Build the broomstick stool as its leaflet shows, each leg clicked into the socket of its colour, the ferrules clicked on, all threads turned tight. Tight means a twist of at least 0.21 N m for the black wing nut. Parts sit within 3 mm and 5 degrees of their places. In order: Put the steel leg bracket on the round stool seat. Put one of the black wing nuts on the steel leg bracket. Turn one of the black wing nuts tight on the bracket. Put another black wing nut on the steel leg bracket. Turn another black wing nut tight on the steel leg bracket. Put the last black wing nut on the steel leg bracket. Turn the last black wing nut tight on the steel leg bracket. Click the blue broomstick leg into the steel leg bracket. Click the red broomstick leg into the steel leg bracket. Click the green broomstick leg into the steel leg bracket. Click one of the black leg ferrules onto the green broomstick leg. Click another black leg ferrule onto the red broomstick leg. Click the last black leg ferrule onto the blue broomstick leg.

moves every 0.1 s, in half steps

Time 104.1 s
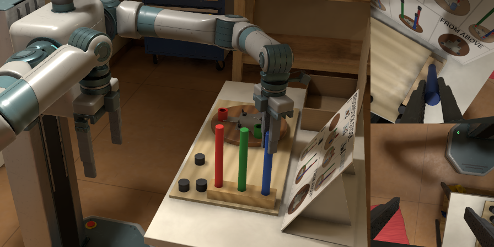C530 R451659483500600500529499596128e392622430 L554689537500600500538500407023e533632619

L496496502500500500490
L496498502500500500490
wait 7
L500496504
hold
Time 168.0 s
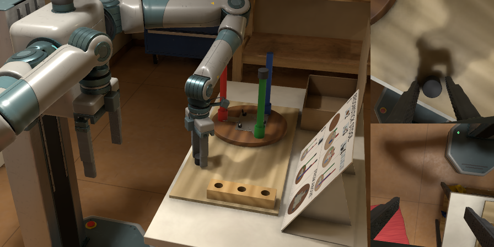C530 R451659483500600500529499596128e392622430 L507734589501600500537500407052e538630659

L498498501500500500460
L498498501500500500460
L498498501500500500460
hold
hold
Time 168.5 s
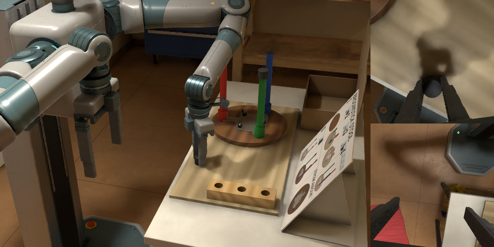C530 R451659483500600500529499596128e392622430 L507734589501600500537500407033e538630659

hold
L499478503
L499452503e499462507
L499414503e497432513
L498384501500498500500e494410519
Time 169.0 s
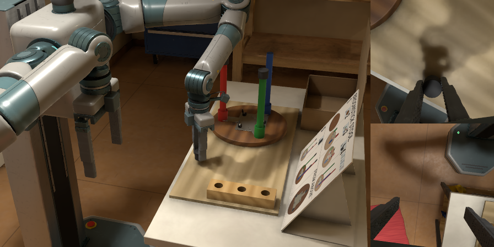C530 R451659483500600500529499596128e392623430 L507727589501600500537500407033e538624660

L498358501500494500500e487396520
L497348504501492502500e481392525
L499340503501488502500e476390528
L499340503501486502500e470392529
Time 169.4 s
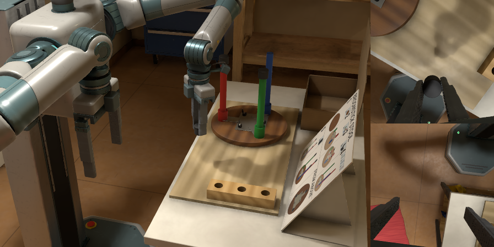C530 R451659483500600500529499596128e392622430 L507701589501600500541500409033e535605664

L499340503500484500500e466398530
L502344508500484500500e461406535
L521356528501484502500e461426557
L543374555501482502500e460448582
